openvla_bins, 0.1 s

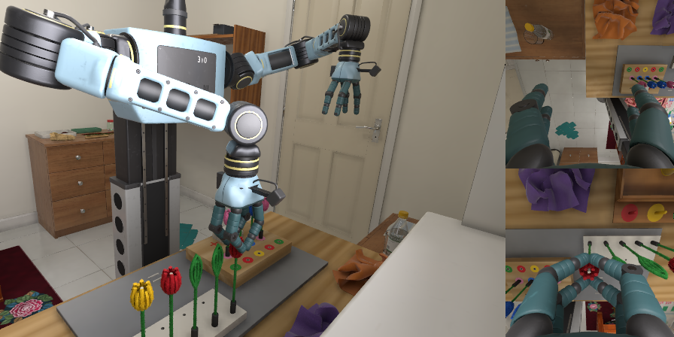R -29 135 570, -7 96 27, -65 17 -74, 0, tips 19 -6 128, 19 6 128, -19 6 128, -19 -7 128. L 260 -171 905, -7 96 27, -65 16 -74, 112, tips 19 66 131, 19 -66 131, -19 -66 131, -19 66 131. Base. Camera 465, 7 -96 -27

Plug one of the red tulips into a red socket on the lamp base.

128 128 128 128 128 128 1 128 128 128 128 128 128 128 129 129 128 128 128 128 128 128 128 128 128 255 128 128 128 128 128 128 128 128 128 128 128 128 128 128 128
